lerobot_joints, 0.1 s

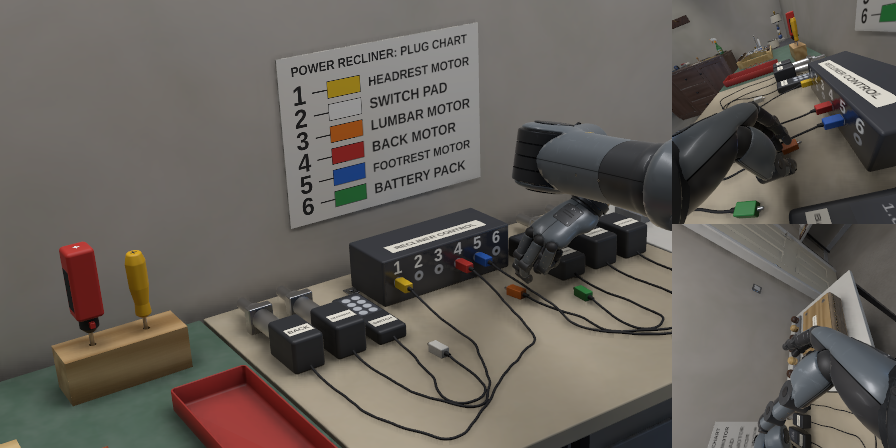R joints 44 59 -18 143 -147 73 -16, 487 -18 383, 56 83 7, 79 -50 -37, 96, tips 17 -13 122, 29 106 123, 6 107 125, -18 107 121. L joints 66 63 -76 65 -119 109 -17, 554 458 44, 13 33 -94, 81 -58 -9, 22, tips 17 -27 124, 25 -66 125, 6 -66 125, -13 -40 66. Torso joints 555. Camera -1032 382 754, 90 23 -36, 23 -97 -7
{"right_j1.pos": 44.0, "right_j2.pos": 59.0, "right_j3.pos": -17.7, "right_j4.pos": 143.5, "right_j5.pos": -146.9, "right_j6.pos": 72.7, "right_j7.pos": -16.2, "right_grip.pos": 100, "right_thumb_x.pos": 16.8, "right_thumb_y.pos": -12.7, "right_thumb_z.pos": 121.9, "right_index_x.pos": 29.1, "right_index_y.pos": 106.0, "right_index_z.pos": 123.5, "right_middle_x.pos": 5.6, "right_middle_y.pos": 107.0, "right_middle_z.pos": 124.6, "right_ring_x.pos": -18.0, "right_ring_y.pos": 106.8, "right_ring_z.pos": 121.1, "left_j1.pos": 66.2, "left_j2.pos": 62.9, "left_j3.pos": -75.7, "left_j4.pos": 64.5, "left_j5.pos": -118.5, "left_j6.pos": 109.2, "left_j7.pos": -16.7, "left_grip.pos": 23, "left_thumb_x.pos": 16.6, "left_thumb_y.pos": -27.4, "left_thumb_z.pos": 123.7, "left_index_x.pos": 25.3, "left_index_y.pos": -66.2, "left_index_z.pos": 124.8, "left_middle_x.pos": 5.6, "left_middle_y.pos": -66.2, "left_middle_z.pos": 124.8, "left_ring_x.pos": -13.1, "left_ring_y.pos": -40.2, "left_ring_z.pos": 66.3, "t1.pos": 555.1}

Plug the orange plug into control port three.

{"right_j1.pos": 44.0, "right_j2.pos": 59.0, "right_j3.pos": -17.7, "right_j4.pos": 143.5, "right_j5.pos": -146.9, "right_j6.pos": 72.6, "right_j7.pos": -16.2, "right_grip.pos": 100, "right_thumb_x.pos": 16.8, "right_thumb_y.pos": -12.7, "right_thumb_z.pos": 121.9, "right_index_x.pos": 29.1, "right_index_y.pos": 105.9, "right_index_z.pos": 123.5, "right_middle_x.pos": 5.6, "right_middle_y.pos": 107.0, "right_middle_z.pos": 124.6, "right_ring_x.pos": -18.0, "right_ring_y.pos": 106.8, "right_ring_z.pos": 121.1, "left_j1.pos": 65.9, "left_j2.pos": 62.3, "left_j3.pos": -75.9, "left_j4.pos": 63.3, "left_j5.pos": -118.9, "left_j6.pos": 108.4, "left_j7.pos": -17.2, "left_grip.pos": 23, "left_thumb_x.pos": 16.7, "left_thumb_y.pos": -27.3, "left_thumb_z.pos": 123.6, "left_index_x.pos": 25.1, "left_index_y.pos": -66.8, "left_index_z.pos": 124.9, "left_middle_x.pos": 5.6, "left_middle_y.pos": -66.3, "left_middle_z.pos": 124.8, "left_ring_x.pos": -13.2, "left_ring_y.pos": -40.1, "left_ring_z.pos": 66.1, "t1.pos": 555.2}
